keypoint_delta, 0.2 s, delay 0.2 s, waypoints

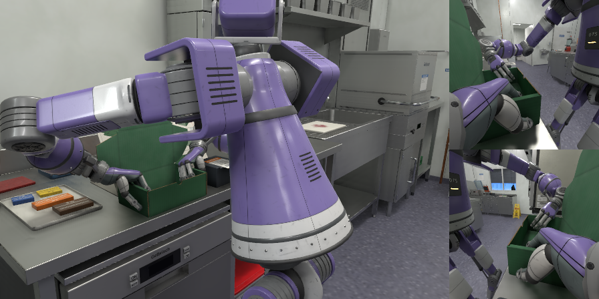R -82 412 1100, 30 83 -47, -71 -14 -69, 10, tips 14 29 125, 21 55 125, 5 55 124, -14 55 121. L -228 410 939, 52 81 -27, -66 18 -73, 10, tips 16 -31 125, 22 -56 126, 4 -55 125, -12 -53 122. Base. Camera 1344, 0 26 97, 100 -1 0

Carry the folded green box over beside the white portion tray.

R500503501512500507492496489t502497499i500511500m499511501r501512500 L499501501490502487511497509t499504500i500490500m500489501r500487500 B500500500
